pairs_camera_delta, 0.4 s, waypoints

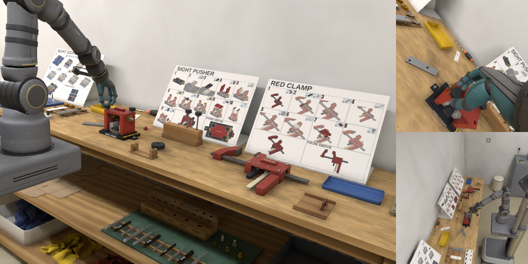R -359 -113 1337, -7 96 28, 44 -22 87, 29, tips 12 18 104, 20 60 106, 5 60 105. Base. Camera 422, 7 -96 -28

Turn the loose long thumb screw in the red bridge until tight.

position x=+0 y=+0 z=+0 rotation rx=+2.1 ry=-24.5 rz=-7.5 grip=+1 thumb thumb_x=-1 thumb_y=+0 thumb_z=+0 index index_x=+1 index_y=+0 index_z=+0 middle middle_x=-1 middle_y=-1 middle_z=+0 | base forward=+0 left=+1 turn_left=+0.0
